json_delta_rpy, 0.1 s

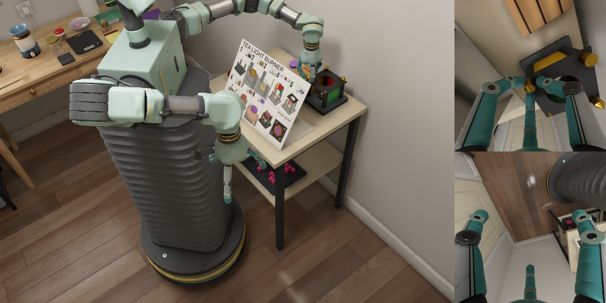R 389 -346 391, 0 0 -100, 0 100 0, 142, tips 0 -82 147, 71 41 147, -71 41 147. L 537 412 131, 0 0 -100, 67 74 0, 25, tips 0 21 146, 18 -10 147, -18 -10 146. Base. Camera 599 -975 1235, -22 63 -75, 97 22 -10

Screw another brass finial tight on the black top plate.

{"left": {"rotation": {"roll": 0.1, "pitch": 0.0, "yaw": 12.6}}}
